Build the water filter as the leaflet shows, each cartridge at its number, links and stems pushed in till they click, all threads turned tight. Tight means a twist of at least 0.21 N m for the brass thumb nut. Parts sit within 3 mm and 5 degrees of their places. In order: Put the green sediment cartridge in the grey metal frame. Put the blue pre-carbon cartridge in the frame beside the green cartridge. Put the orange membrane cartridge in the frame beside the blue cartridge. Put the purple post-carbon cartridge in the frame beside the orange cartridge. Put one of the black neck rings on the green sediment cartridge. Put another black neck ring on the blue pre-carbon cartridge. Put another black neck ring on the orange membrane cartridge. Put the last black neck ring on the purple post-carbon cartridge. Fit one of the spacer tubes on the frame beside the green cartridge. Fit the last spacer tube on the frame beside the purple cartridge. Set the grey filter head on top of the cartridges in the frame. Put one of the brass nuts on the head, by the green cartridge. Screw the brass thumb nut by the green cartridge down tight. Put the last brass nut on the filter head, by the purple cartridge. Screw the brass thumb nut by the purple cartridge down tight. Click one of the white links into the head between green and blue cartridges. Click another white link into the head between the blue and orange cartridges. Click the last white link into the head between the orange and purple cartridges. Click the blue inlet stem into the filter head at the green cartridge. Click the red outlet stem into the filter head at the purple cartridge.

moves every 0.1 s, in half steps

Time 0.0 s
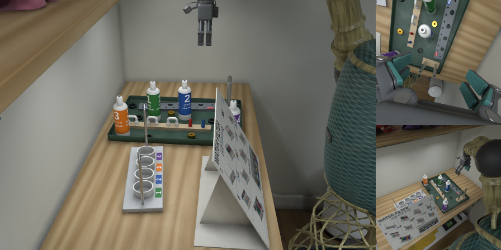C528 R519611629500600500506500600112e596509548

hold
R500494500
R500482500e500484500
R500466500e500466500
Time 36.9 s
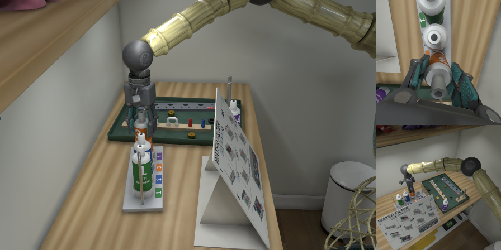C528 R467645516500600500405500532050e561552582

hold
hold
R502506498
R500514498
R500520498
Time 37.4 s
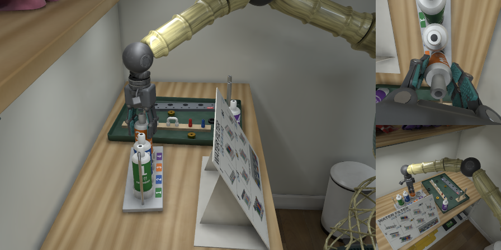C528 R467647515500600500405500532050e560552581

R500520500
R502524500
R502528500
R500526500
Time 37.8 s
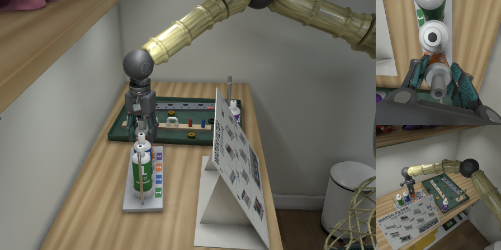C528 R467653515500600500405500532050e559555581

R500518500
hold
hold
hold
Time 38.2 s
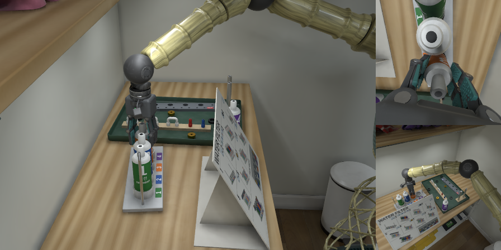C528 R467655515500600500405500532050e559556581

R500502500500500500516
hold
hold
hold
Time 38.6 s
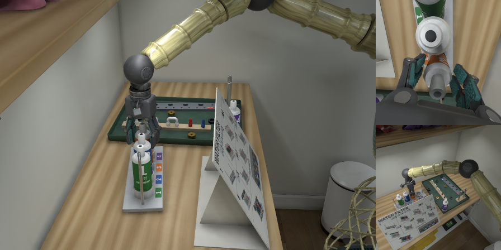C528 R467656515500600500405500532066e559556581

hold
R502486500
R502470500
R500442500e509478506
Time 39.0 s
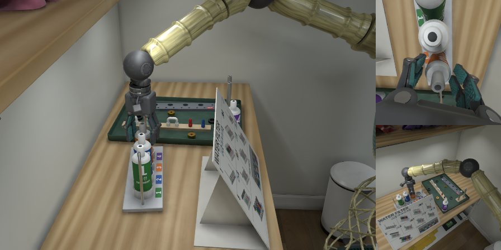C528 R467651515500600500405500532066e560554581

R500422500e514470507
R502408500e518460507
R506406501500500500510e520458506
R514414509
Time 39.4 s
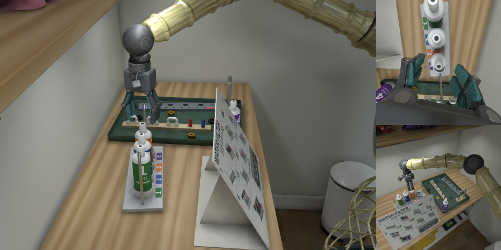C528 R468632516500600500405500532076e563546583

R524426517
R540436526
R554446532
R568454541e544446564
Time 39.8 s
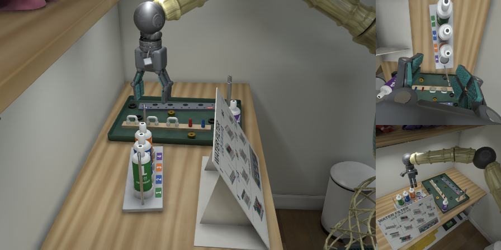C528 R477619522499600500405499532076e570535590

R578462549e548450576
R585472554e553454579
R591480557e557456578
R594486558e561460579
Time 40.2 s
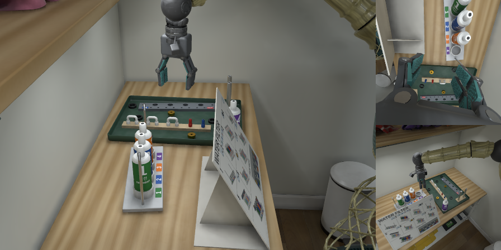C528 R496613533499600500405499532076e582524607

R594488558e561468577
R594492558e563474577
R592494559e562478573
R591500557e562484571
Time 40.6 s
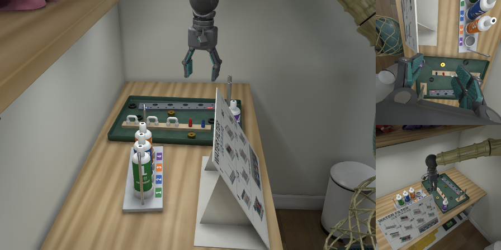C528 R516612546499600500405499532076e596517624

R589508555e559490569
R582518552e554496562
R573526546e546502554
R563536538501500496500e534508544
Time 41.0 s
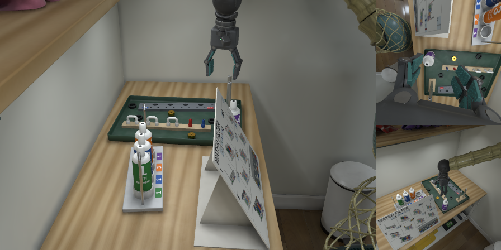C528 R533616556499600500405499532076e609516638

R554544532e522512536
R542554526e510514527
R531562520e500516518
R519566512e489518508
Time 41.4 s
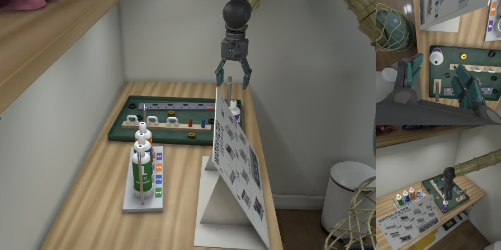C528 R541628562501600500405500532076e612519644

R511564506e482518502
R506548501e481514498
R502528500
R500514500
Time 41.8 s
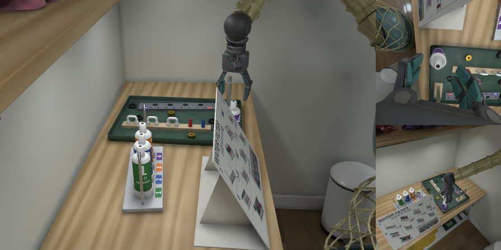C528 R542637562501600500405501532076e608522644

R500508500
hold
hold
hold
R500506498
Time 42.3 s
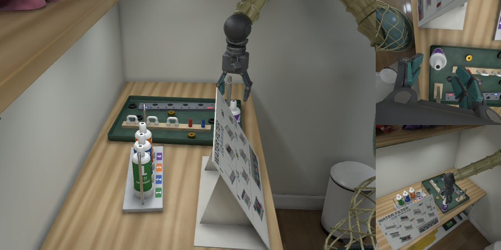C528 R542638562501600500405501532076e608522644

R500518500
R502534500
R502546500
R500554500e475522497
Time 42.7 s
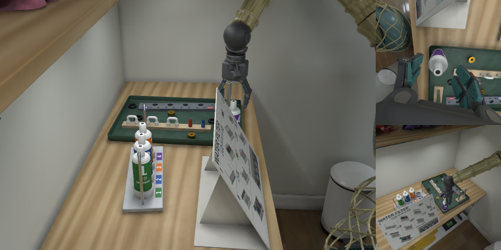C528 R542646562501600500405501532076e605524643

R500558500
R500554500
R502542498
R502528498
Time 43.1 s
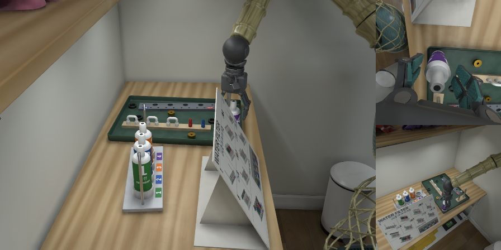C528 R542657562501600500405501532076e599528641

R502520500
hold
hold
hold
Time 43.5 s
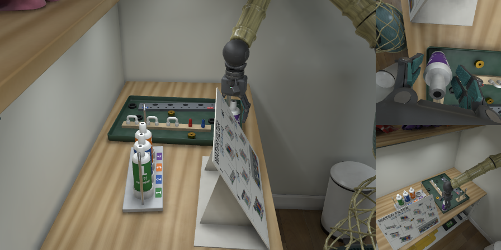C528 R542658562501600500405501532076e598528640

R500500498500500500460
R500500500500500500460
R500500500500500500460
R502498500500500500460
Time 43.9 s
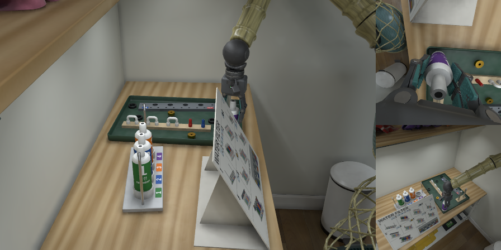C528 R542658563501600500405501532050e598528640

R502500498500500500490
R500500498500500500490
R500500498500500500490
hold
R500500500
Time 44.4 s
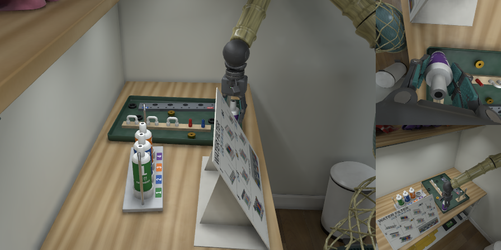C528 R542658562501600500405501532050e598528640

hold
hold
hold
hold
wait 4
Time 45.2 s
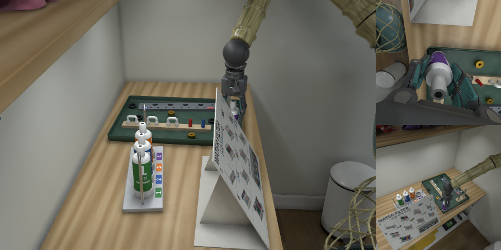C528 R542658562501600500405501532050e598528640

R500488500e506500509
R500470500e515494513
R498440498e527482513
R495416497e537474513
